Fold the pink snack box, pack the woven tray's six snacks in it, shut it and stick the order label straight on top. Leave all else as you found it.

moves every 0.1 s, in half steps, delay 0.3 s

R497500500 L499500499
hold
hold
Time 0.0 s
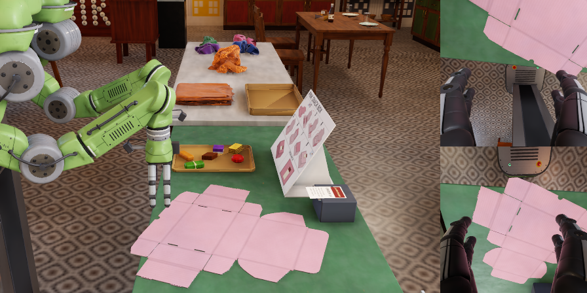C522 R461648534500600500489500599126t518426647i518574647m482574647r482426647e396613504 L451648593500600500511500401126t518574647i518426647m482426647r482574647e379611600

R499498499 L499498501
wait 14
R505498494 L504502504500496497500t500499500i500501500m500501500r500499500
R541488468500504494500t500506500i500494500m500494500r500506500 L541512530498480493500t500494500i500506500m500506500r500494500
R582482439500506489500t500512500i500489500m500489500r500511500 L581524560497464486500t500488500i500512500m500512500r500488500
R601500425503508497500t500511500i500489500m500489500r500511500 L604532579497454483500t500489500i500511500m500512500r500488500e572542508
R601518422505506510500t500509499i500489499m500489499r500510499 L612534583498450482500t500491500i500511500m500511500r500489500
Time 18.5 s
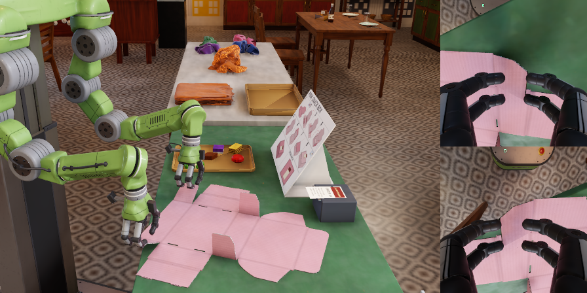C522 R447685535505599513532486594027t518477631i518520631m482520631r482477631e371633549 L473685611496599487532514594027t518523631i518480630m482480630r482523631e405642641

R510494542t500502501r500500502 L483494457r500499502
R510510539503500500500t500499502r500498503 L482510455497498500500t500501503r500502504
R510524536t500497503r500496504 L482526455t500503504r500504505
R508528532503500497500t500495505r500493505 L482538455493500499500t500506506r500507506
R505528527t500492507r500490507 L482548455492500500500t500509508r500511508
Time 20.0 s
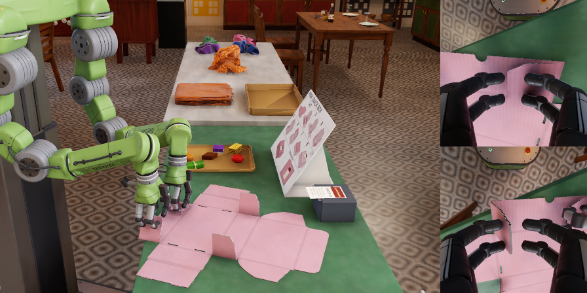C522 R453684553508598516531483593026t518479631i518520631m482520631r482479631e373636550 L464694586496598480531520593025t518521631i518480631m482480631r482520631e403648639

R504542523 L513464539507502501500t500499499
R500512508t500501500 L513482539506502503500
R496476493 L511496538506500503500
R492452482499500501500 L510502534506500503500
R489442473496500502500 L505500521
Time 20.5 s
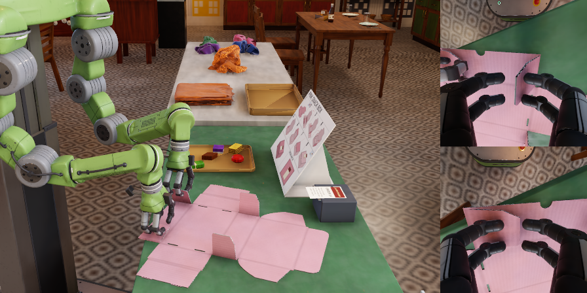C522 R456694560510598518531479593024t518480630i518520631m482520631r482480630e373640551 L467682594497599483532517593024t518521631i518480631m482480631r482520631e405644639

R488450466494500503500 L500500508
R486466462495500506500
R486480459496500507500
R486494462497500506500
R488502469499498504500
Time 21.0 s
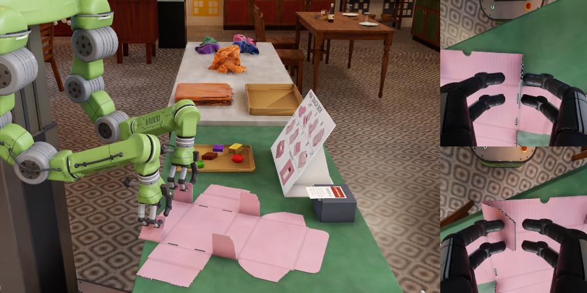C522 R454683554509598516532482593024t518480630i518520631m482520631r482480630e373636550 L469683599495599486531515594024t518520631i518480631m482480631r482520631e405643640

R491504480
R496500493499500501500
hold
hold
hold
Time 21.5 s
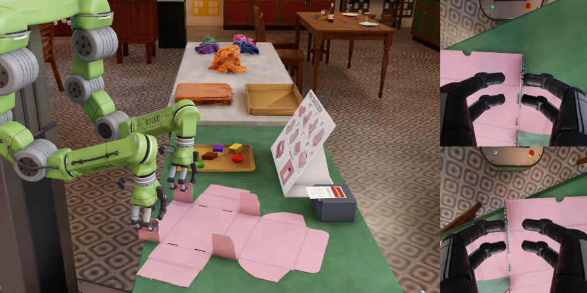C522 R451682546505599515531484594024t518480630i518520631m482520631r482480630e373635549 L469683599495599486531515594024t518520631i518480631m482480631r482520631e405643640

R529500489 L518498492t500504500i500496500m500496500r500504500
R562500478 L538498486t500510501i500490500m500490500r500510500
R580498473 L550500484t500513503i500485504m500486504r500515504
R574500471 L550502484t500513509i500483512m500483512r500517512
R544504453 L549498483t500515514i500488513m500488513r500512513
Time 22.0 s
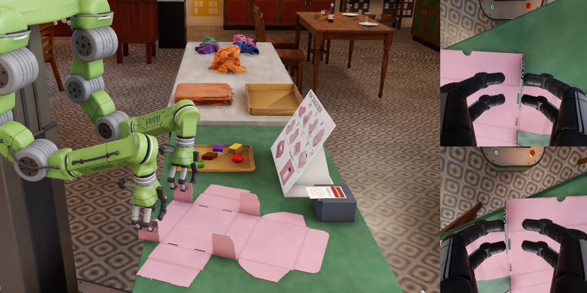C522 R455682545505599514532485594024t518480630i518520631m482520631r482480630e380634548 L471682598495599486532515594028t518522631i518478631m482478631r482522631e409643638

R512510435501500496500 L543498483i500492510m500491510r500509510
R493514422 L529500475503500497500i500495505m500495505r500505505
R490516420503500497500 L512506464506500497500t500501502i500497503
R492516418 L501510455508500494500r500501501
R493518420503500500500 L498514452510500495500m500500501
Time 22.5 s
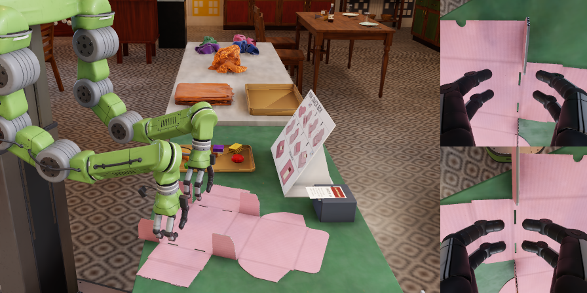C522 R467684533505599515531484594024t518480630i518520631m482520631r482480630e390633543 L484683594495599486532515594069t519543645i518458645m482458645r482542645e420641633

R493518420501502499500 L497516451510500495500
R492516421503502497500 L494514451510500495500
R490516422 L493514449510500495500
R493516428501500499500 L493514455508500497500
R496524458 L496522472
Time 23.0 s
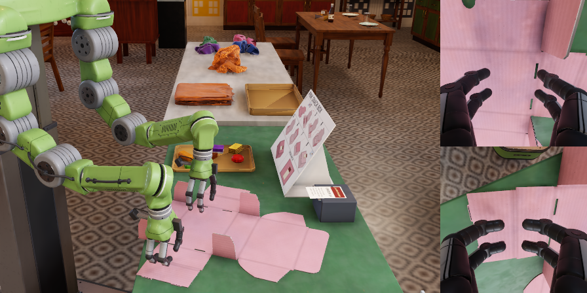C522 R465689512506598518532481593024t518480630i518520631m482520631r482480630e393633535 L485687582498600495532505595072t519544647i518456647m482456647r482544646e423641626

R501530493 L498528490501500499500
R502524516 L499532501
R503512520 L499530504
R503504520 L499528507
R508500518
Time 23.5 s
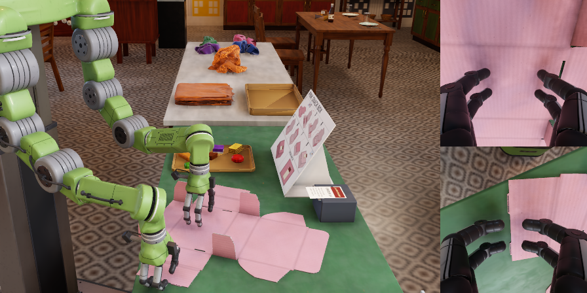C522 R465696501506598520532479592024t518480630i518520631m482520631r482480630e395633530 L484692574500600501532500595072t519544647i518456647m482456646r482544646e424641621

R509492514 L497526506r500500501
R507482512r500501500
R507472512
R508466515t500505498r500504499 Lm500498501r500498502
R509462522r500505499
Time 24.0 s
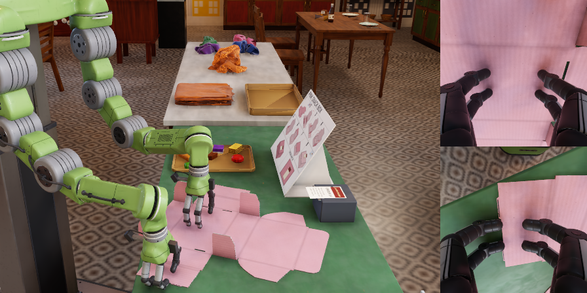C522 R465695504507598519532480593027t518477632i518520631m482520631r482477631e395633532 L484692573501600499532500595072t519545646i518457646m482457646r482545646e424641621

R511462529t500507497r500506498e502482507 Le496508502
R514462538 Li500498502m500497501
R517466546t500508497r500507498 Lr500497502
R519474553t500508498 Li500497502
R519488553 Lm500496501r500497501
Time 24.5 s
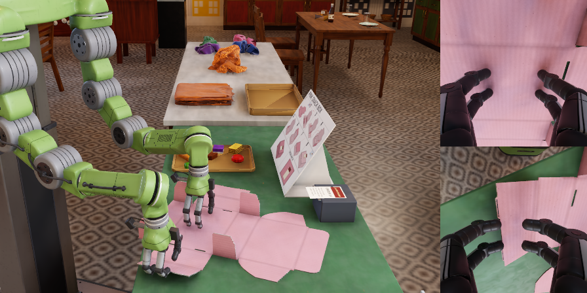C522 R466686507507598518532480593028t519476631i518520631m482520631r482477631e395630533 L484692573501600499532500595071t519544647i518457646m482458646r482545646e424641621

R514526535r500502501
R509560517r500499502 L497528506m500497500
R503578508t500497504r500496505
R500582506t500492509r500490510
R507528504t500494504r500493504
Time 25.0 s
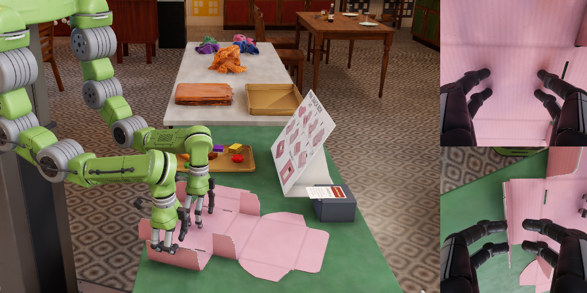C522 R470681516508598518532480593016t518489623i518520631m482520631r482489624e396630536 L484692574501600499532501595072t519544647i518455647m482456647r482543647e424641621

R505490510r500495502
R508456521t500497502r500498500 Lm500498500
R512438534
R520432549
R523436563t500501499r500502499 Lm500499500
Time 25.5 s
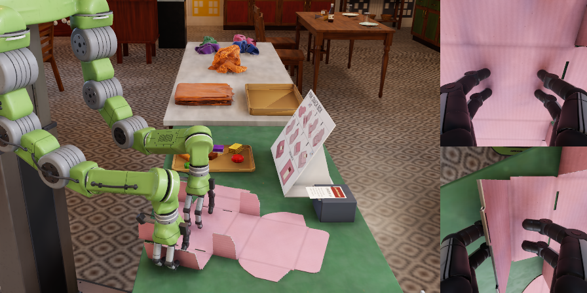C522 R470690518507598519532479593025t519479632i518520631m482520631r482479632e396632537 L484692574501600499532501595072t519544647i518456647m482456647r482544646e424641621

R526448574503500500500t500502498r500502498
R526458574
R517454541t500503498
R503442500
R493432469
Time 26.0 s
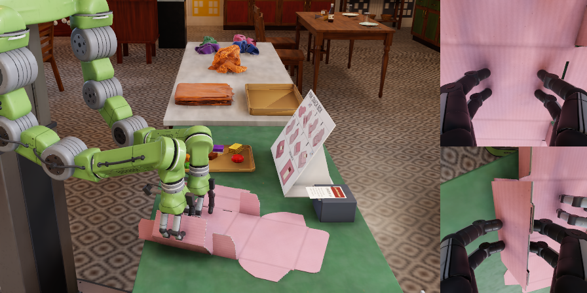C522 R475674533508598520532479592026t519478632i518520631m482520631r482479631e399628542 L484692574501600499532501595072t519544647i518456646m482455647r482544646e424641621

R489436462500500503500
R494458475 Lm500500499
R500486489 Lm500500499
R503500497 Lm500501500
Li500498501r500498502
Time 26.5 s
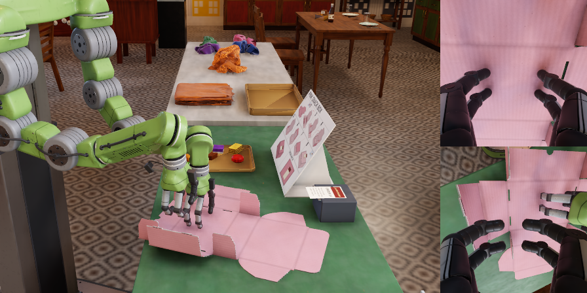C522 R474658531507598520532479592024t519480630i518520631m482520631r482480630e400620540 L484692574501600499532501595072t519544647i518456646m482455647r482544646e424641621

hold
hold
R503502500
R506504500
hold
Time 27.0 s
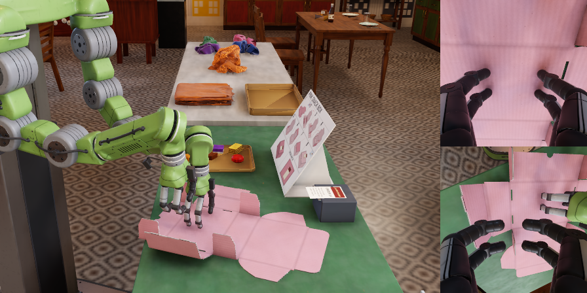C522 R474658530507598520532479592024t519481630i518520631m482520631r482480630e400620539 L484692574501600500532500595072t519544647i518456646m482456646r482544646e424641621

R506502500
hold
hold
R507506531493500502500t500496501i500504500m500504500r500497501e498498517 L502496513t500497496i500503497m500503496r500496497e497506503
R510510562487500505500t500490501i500509500m500509500r500491501 L509466522t500493490i500509488m500509488r500491488
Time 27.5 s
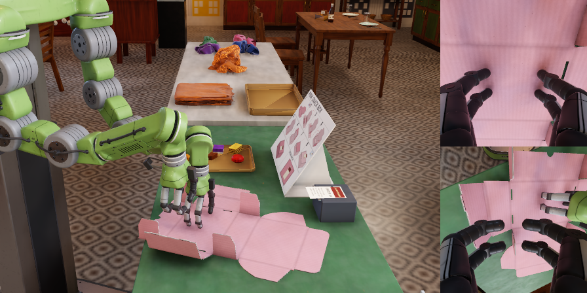C522 R475658530507598520532479592024t519481630i518520631m482520631r482480630e401620539 L484692574501600500532500595072t519544647i518456646m482456646r482544647e424641621

R511508579485500505500t500486503i500514503m500514503r500486504 L528450543t500489486i500513485m500512485r500490484
R507504580485500505500t500486508i500517511m500517511r500483511 L537454565t500489488i500511488m500511488r500491487
R504506581483500503500t500486515i500515515m500516515r500484515 L539476581496500502500t500492493i500510494m500510494r500490494
R505510576485500505500i500511511r500489511 L537496587493500502500i500510498m500510498r500490498
R508520562487498505500m500505505 L535510588492500503500t500498499i500506499m500505500r500495500
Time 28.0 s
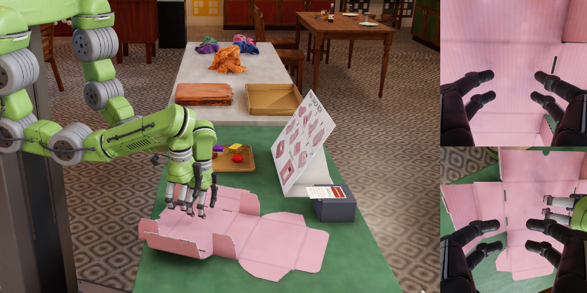C522 R477660541504599512532488594045t519469633i518530633m482530633r482470633e401620546 L488686580500600500532500595050t519534635i518467634m482468634r482533634e426640623

R507536545492498503500t500499501 L535516588489500503500t500496500i500505500m500505500r500495500
R502554524 L532518588489500503500t500494500i500503500m500503500r500496500
R497568509t500498499 L531516590489500503500t500497500i500501500m500501500r500499500
R497574500 L530514588490500505500t500495498i500506497m500506497r500494497
R496574499 L531516587490500505500t500499500i500501500m500501500r500499500
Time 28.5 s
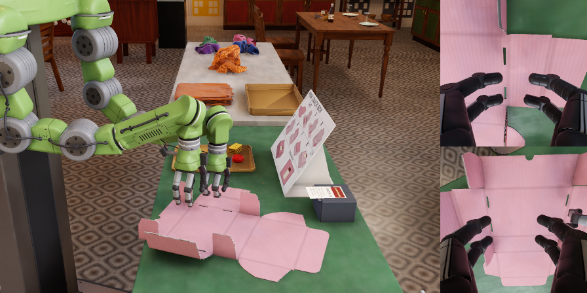C522 R479666557500600500532500595071t519458647i518544646m482544646r482456646e404623553 L498687602497600492532509594032t519526631i518478631m482478630r482523631e429641633

R499574499 L532516588490500502500t500499500i500502500m500502500r500497500
R499572499 L529518583490498502500t500495498i500508497m500508497r500492497
R497558500 L516524548t500499500i500501500m500501500r500499500
R497542500 L502530510t500499501i500497501m500497501r500503501
R499534499 L493524488
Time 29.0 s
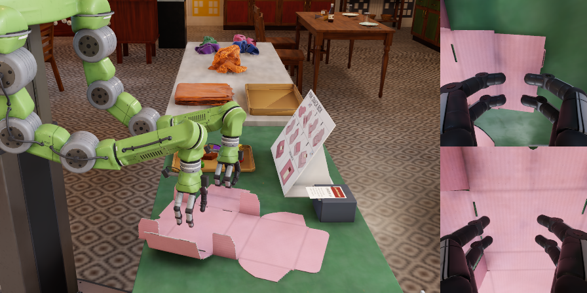C522 R479685557500600500532500595073t519456646i518544646m482544646r482456646e402632553 L506691624494598482532519593024t519522630i518481630m482481630r482519630e435640642

R497530497 L492512482
R494528497 L492504482
Ri500500501m500500501r500501501 L495502482
R494528497500500503500t500500501 L498492484
Ri500500502r500502502 L498482484
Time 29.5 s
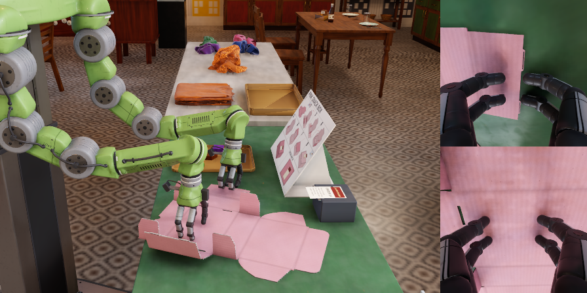C522 R479692558501600500532499595072t519456646i518544646m482544646r482455646e402634553 L507696626494598480531521593024t519520630i518480630m482480630r482520630e434641642

L498474484
Rt500502501m500502501r500504502 L497468483t500495499r500496499
Ri500502502 L494464478t500494498
Rm500503501 L492460471t500493497r500494498
Rt500502500i500502502r500504502 L489462459t500494497i500501500r500496498
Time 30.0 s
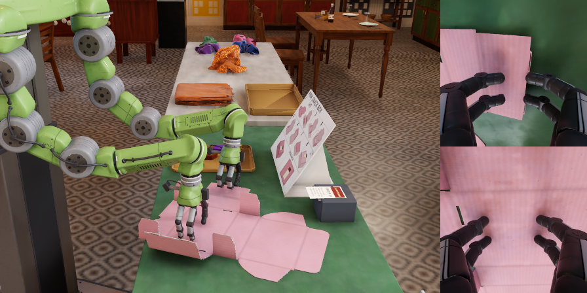C522 R480692558501600500532500595072t519454647i518542646m482542646r482454646e402634553 L506692624494598481531520593028t519524632i518480630m482480630r482524632e434640642

Ri500500501m500501500r500503501 L487466452t500493497i500504499m500504499r500494497
Rt500505499i500494500m500494499r500508500 L484474447i500505498m500505498r500493497
Rt500507499i500490499m500490499r500512499 L484488447
Ri500491500m500492500r500511500e494510500 L489524462i500503499m500503499e488498492
Rt500504500i500493500m500498500r500508500 L495560482t500498501i500503499m500503499r500497500
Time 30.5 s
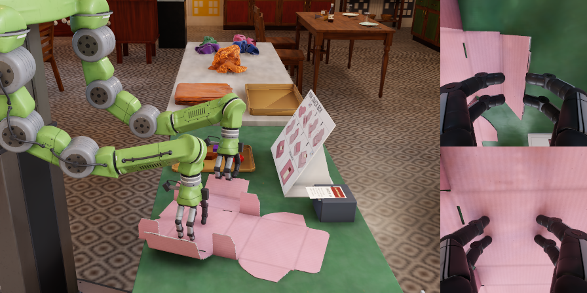C522 R479692558502600500532500595071t519456647i518543646m482543647r482454647e402634553 L504681618495598481531519593023t519521629i518482630m482482630r482520629e434638639

R494528497t500501500i500495500m500501500r500506500 L497578492t500501504m500502500r500501503
Ri500496500m500502500r500504500 L496582493i500501500r500506508
Rt500499501i500497501m500503501r500503501 L504534490t500506505i500494503m500494503r500508506
Ri500498501m500504501r500503501 L498490487t500505502r500507504
Rt500499500i500499501m500505501r500502501 L494470483r500506503
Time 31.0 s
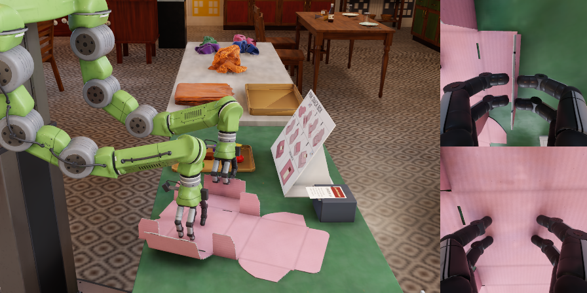C522 R479692558501600500532500595068t519459646i518543645m482537646r482457646e402635553 L502690612493598481531520593013t519515628i518487628m482486628r482514627e432640638

Rt500499500i500500501 L495478487t500502500
Rm500506501 Li500499500m500499500
Lt500499500r500499500
R501502499500500500500r500501501 Lr500497499
Lt500497499r500497498
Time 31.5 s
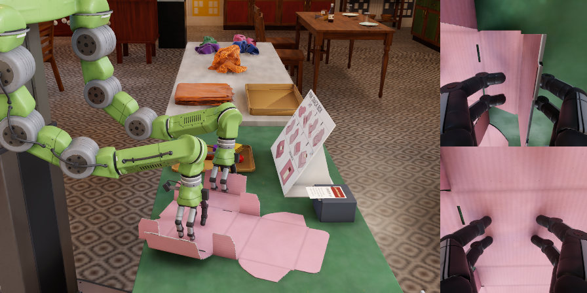C522 R480692558501600500532500595068t519459646i518543645m482537646r482456646e402635553 L501688609494598481531520593026t519522631i518481631m482481631r482523632e431639637

Lr500497498
Rt500499500
Lt500498499r500498499
Rt500498500i500502500m500503500r500499500 Lr500498499
R492508500m500503500 L494482486r500498499
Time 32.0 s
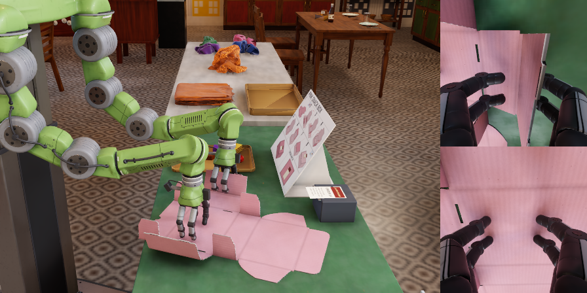C522 R480692558501600500532500595069t519458646i518543646m482541646r482457646e402635553 L502688609493598481531521593025t519521631i518480631m482480631r482521631e431640637

R487514499500500503500m500503500 L486460468t500498499
R483520498i500502501 L482444455
R480526498i500502501m500503500r500499501 L480440448500502500500
R480528498i500502501 L477446437
R482530499500498506500 L474456426496500502500t499498499r500499500
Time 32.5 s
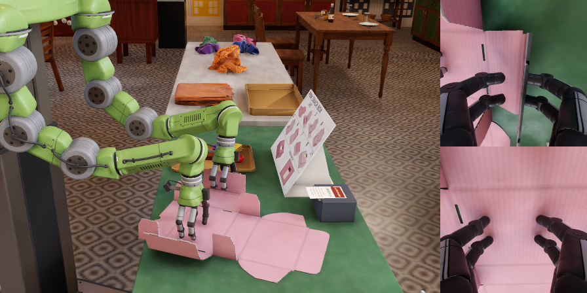C522 R480692558502600500532500595071t519456646i518543646m482543646r482457646e402635553 L500683606494598480531520593024t519520631i518480631m482480631r482520630e431638635

Rt500499501i500502502r500498501 L481454447499500501500r500500501
Rr500497501 L495444487r500501501
Rm500500501 L508434521
Ri500501502r500496502 L512430536500500500500
Rt500498501m500499500 L509448531t501500500
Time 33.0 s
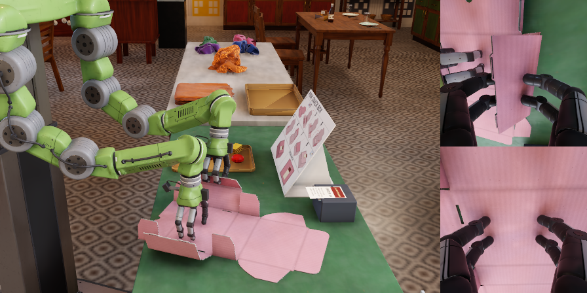C522 R480692557502600500532500595072t519457646i518544646m482545646r482458646e402635553 L495670592494598480532521593023t518519630i518480631m482480631r482519630e432633631

Rm500499500 L503476514t501501501
Rt500498500r500496501
Rr500495501 Lt500501501
R482530499t500498500
Rt500498500
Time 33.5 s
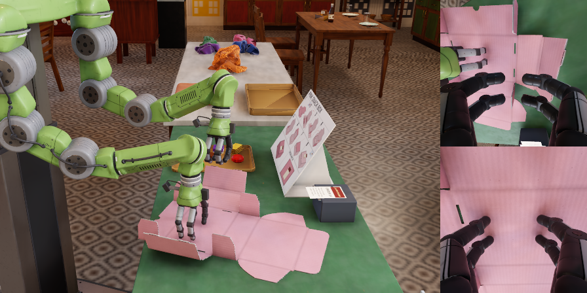C522 R480692557502600500532500595071t518457647i518544646m482544647r482457647e402635553 L497658598494598480532521592023t518519630i518480631m482480631r482520631e433625632

hold
Rr500494501 L500500497
hold
hold
hold
R481530496r500493501e494510500 L461510504507500498500e461502504
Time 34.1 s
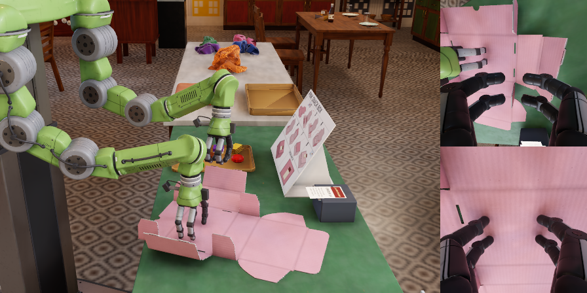C522 R480692557502600500532499595073t518455647i518544647m482544647r482457647e402635553 L497658598494598480532521593023t518520631i518480631m482480631r482520631e433625632

R481530494 L421520508515500495500
Rt499500500 L398524512517500494500
Rr500492501 L400524510517500494500
Rr500490501 L403524510518500495500
L407530511518500498500
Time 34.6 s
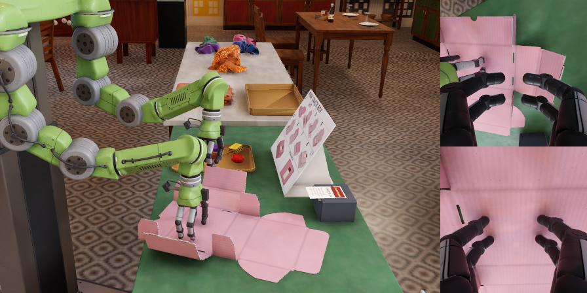C522 R479692557502600500532499595074t518455647i518545647m482544647r482459646e402635553 L485661600497599487532513594023t518520631i518480631m482480631r482520631e420628634

Rt500500499i500499501r500489501 L424546511513500498500
L445568509508500500500
Rt501501500r500488501 L469586504
Ri500498501 L486590500
Rr500487501 L494560500
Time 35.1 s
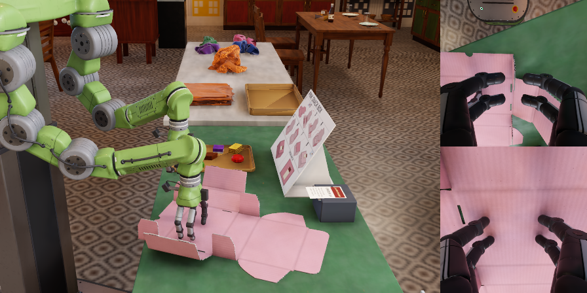C522 R479692557502600500532499595074t518456646i518546647m482544647r482459646e402635553 L464671603501600499532500595023t518520631i518480631m482480631r482520631e402636640

hold
Ri500498501
Rr500486500
Ri500497501 Lm500506502r500494502
hold
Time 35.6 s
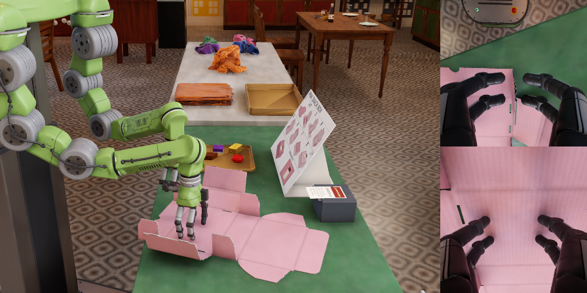C522 R479692557502600500532499595073t519456647i518545647m482544647r482458646e402635553 L462684604500600500532500595023t518520631i518480631m482480631r482520631e399643642

Rr500486500 Lm500511494r500489494
Rr500486500 Lm500511494r500489494
Ri500497501 Lm500511494r500489494
Rr500488501 Lm500510493r500490493
Lm500510493r500490493
Rt500499500i500496501r500490501
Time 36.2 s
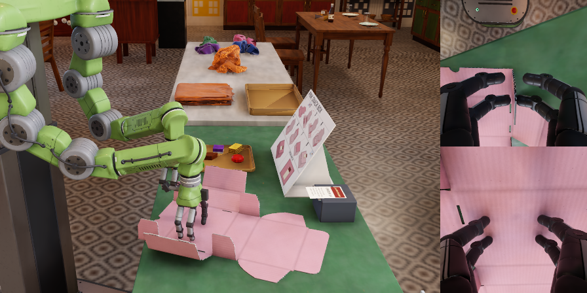C522 R479692557502600500532499595073t519456646i518545646m482544647r482454646e402635553 L462684604500600500532500595023t518520631i518480631m482492627r482508627e399643642

Rr500491501
R483530495
Ri500496501r500492501
Rr500493501
Rt500501500i500495501
Rr500493501 L503498497
Rr500494501 L512492493
Ri500494501 L525486488
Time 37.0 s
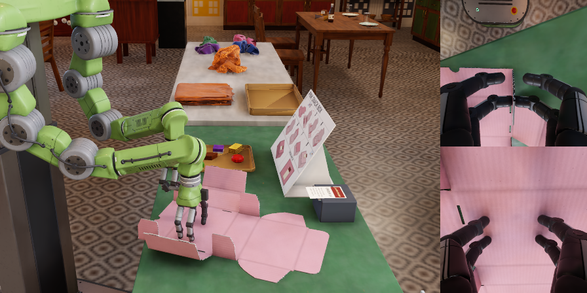C522 R479692557502600500532499595074t519456646i518545646m482544647r482454646e402635553 L462684604500600500532500595023t518520631i518480631m482492627r482508627e399643642

Rr500495501 L543484483
L557484477
L566494474
Ri500493501r500496501 L569506474
L563516477
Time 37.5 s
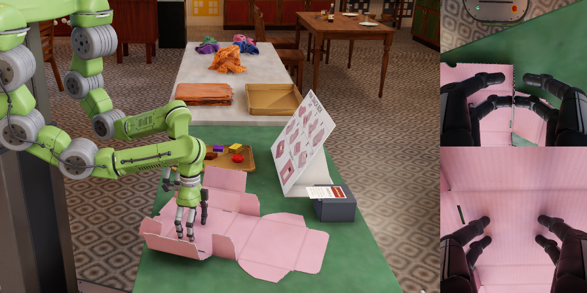C522 R479692557502600500532499595073t519456646i518545646m482544647r482454646e402635553 L468681602500600500532500595023t518520631i518480631m482492627r482508627e407641638

Rr500497501 L553522479
Ri500492501 L538520483
L524514489
Rr500498502 L511506494
hold
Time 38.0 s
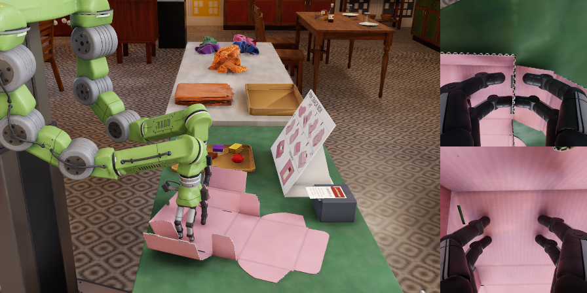C522 R479692557502600500532499595073t519456646i518545646m482544647r482454646e401635553 L483684596499600500532500595023t518520631i518480631m482492627r482508627e419640631

Ri500491502r500499502
hold
Rr500499501 Lm500508495r500492495
Rr500500501 Lm500503499r500497499
R483532498i500490501 Lm500499500r500501500
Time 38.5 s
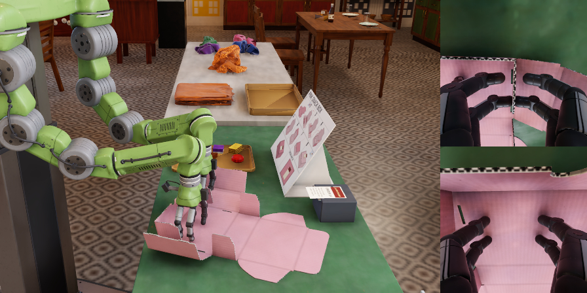C522 R479692557502600500532499595073t519456646i518545647m482544647r482454647e402635553 L485686595500600500532500595023t518520631i518480631m482492627r482508627e419641631

Ri500490500 Lt500502500i500498500
Rr500501501 L507500496t500503500i500497500m500498500r500502500
L538498486t500503500i500496500m500497500r500503500
Ri500489500r500502501 L576494475t500501500i500498500m500491502r500508502
L597490470t500499500i500501500m500491503r500509503
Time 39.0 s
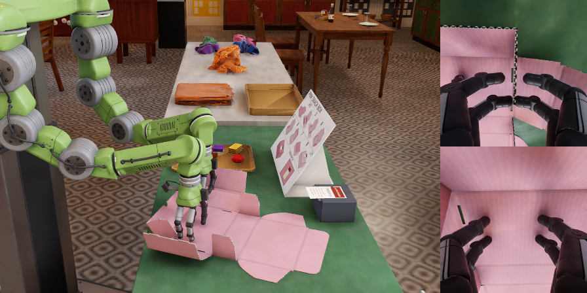C522 R479692557502600500532499595073t519456646i518545647m482544647r482454647e401635553 L486686595500600500532500595026t518521631i518479631m482491627r482509627e420641631

L599490467t500498500i500503500m500492503
Rr500503501 L597492467r500504502
Rr500504501 L592494469r500502501
Ri500488500 L577496474t500499500
L557496480
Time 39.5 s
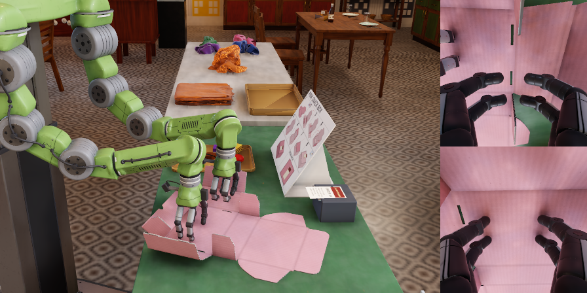C522 R479692557502600500532499595073t519456646i518545646m482544647r482454646e401635553 L508684588499600500532500595026t518521631i518479631m482481630r482518630e441631622

Rr500505501 L531498488r500501500
hold
Rt500499500i500487501r500506501
hold
Rm500499500 Lm500507503r500493503
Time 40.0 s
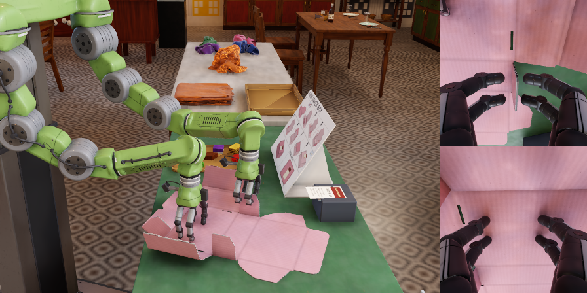C522 R479692557502600500532499595073t519456646i518545646m482544647r482454646e401635553 L521683584500600500532500595024t518520631i518480631m482481630r482520630e452622617

Ri500486501r500507501
Lm500513493r500487493
Rr500507501 L500500500m500513493r500487493
R483530498499502504500i500485500r500508501 Lm500512492r500488492
Lm500511492r500489492
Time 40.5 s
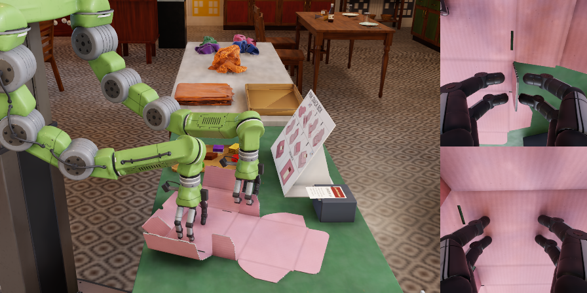C522 R479692557502600500532499595074t519456646i518546647m482544647r482454646e401635553 L521684584500600500532500595024t518520631i518480631m482488631r482512632e451623617

Lm500511491r500488491
Rr500508501
Ri500484500
Rr500509501 Lr500489492
Rt499500501
hold
Ri500483500
Rr500509501
hold
L496496499
Rt501501500i500485500 L487490502
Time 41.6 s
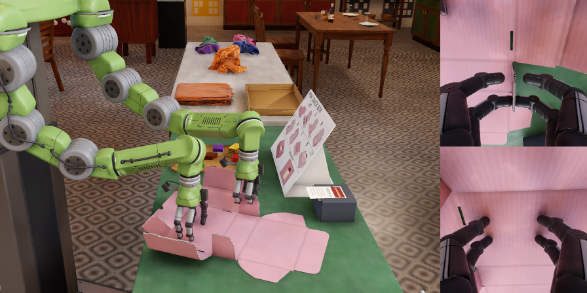C522 R479692557501600500533500594072t518456647i518543646m482544647r482456647e401635553 L521684584500600500532500595024t518520631i518480631m482492627r482508627e451623617

L475484506
Rt501501499 L459482511
Ri500486500 L451484514
Rr500509501 L444492516
L441500516
Rt500499500 L441510516
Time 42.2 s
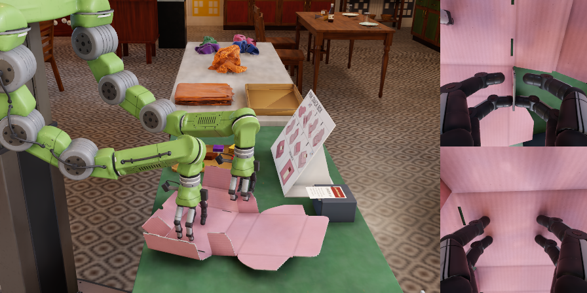C522 R479692557501600500532500595071t519457647i518543646m482544647r482456646e401635553 L515681585501600500532500595024t518520631i518480631m482492627r482508627e445628620

L444520516
Ri500487500 L448528514
L456532511
L465534508
L473530505
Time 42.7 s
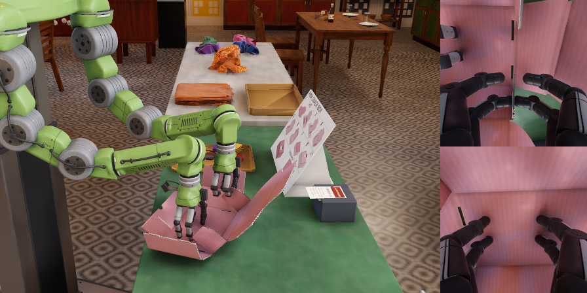C522 R479692557502600500532499595071t519456646i518543646m482544647r482456646e401635553 L502682590501600500532500595024t518520631i518480631m482492627r482508627e433635625

Ri500488500 L482524502
Ri500488501 L489516500
L494510500501502501500
hold
Ri500489501
